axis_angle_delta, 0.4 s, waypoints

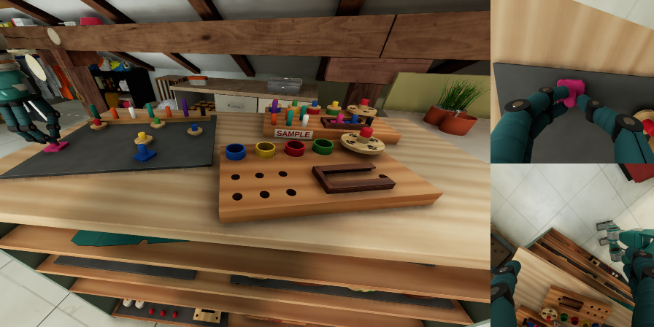R 360 -294 335, 0 0 -100, -98 21 0, 126, tips 0 -75 146, 12 74 147, -12 74 147. L 83 691 44, 0 0 -100, 59 81 0, 9, tips 0 14 145, 12 -12 147, -12 -13 147. Base. Head 46 36. Camera 169 63 238, 56 58 -59, 72 -70 0

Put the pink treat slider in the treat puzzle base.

right position: 0.0 0.0 0.0
left position: 0.1 -0.1 1.3; gripper: 0.0; thumb: 0.0 -0.8 -0.2; index: 0.0 0.5 -0.2; middle: 0.0 0.6 -0.1
base: 0.0 0.0 0.0
head: -0.1 0.0
